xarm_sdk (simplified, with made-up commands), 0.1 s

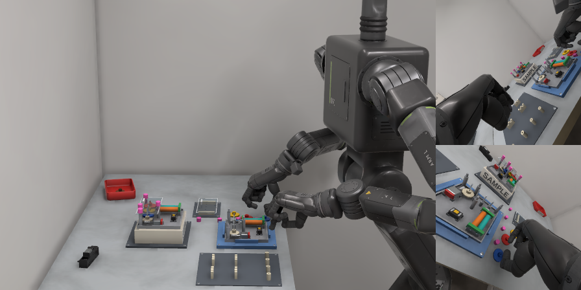R 218 -213 31, 5 -9 -99, 98 -20 6, 8, tips 17 30 106, 18 61 108, 7 44 74, -10 40 65, -21 39 59. L 249 100 107, 52 -25 -82, -64 53 -56, 0, tips 21 -44 80, 17 -48 125, 6 -44 74, -10 -40 66, -22 -39 59. Base. Camera 614 1689 762, -14 -95 -27, -99 14 0
right.set_servo_cartesian([217.6, -213.1, 30.9, 176.3, 4.8, 78.0])
right.set_gripper_position(69)
right.move_thumb(17.5, 29.6, 106.0)
right.move_index(18.0, 61.1, 107.6)
right.move_middle(6.5, 43.7, 73.6)
right.move_ring(-9.9, 40.3, 65.5)
right.move_little(-21.3, 39.0, 59.3)
left.set_servo_cartesian([248.8, 99.9, 106.5, -145.5, 6.7, -125.2])
left.set_gripper_position(0)
left.move_thumb(21.0, -44.0, 80.4)
left.move_index(17.1, -48.2, 124.6)
left.move_middle(5.8, -43.8, 74.1)
left.move_ring(-10.0, -40.0, 65.7)
left.move_little(-22.2, -38.5, 59.4)
base.move(0.0, 0.0, 0.0)

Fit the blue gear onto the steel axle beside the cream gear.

right.set_servo_cartesian([208.1, -213.1, 20.3, 176.1, 4.8, 75.3])
right.set_gripper_position(38)
right.move_thumb(17.6, 31.8, 105.1)
right.move_index(18.0, 60.2, 107.2)
right.move_middle(6.5, 43.9, 73.6)
right.move_ring(-10.0, 40.5, 65.3)
right.move_little(-21.0, 39.0, 59.4)
left.set_servo_cartesian([249.0, 100.0, 106.5, -145.5, 6.7, -125.2])
left.move_thumb(21.2, -44.3, 79.7)
left.move_index(16.7, -48.2, 125.0)
left.move_middle(5.8, -43.8, 74.0)
left.move_ring(-10.1, -40.1, 65.8)
left.move_little(-22.1, -38.5, 59.4)
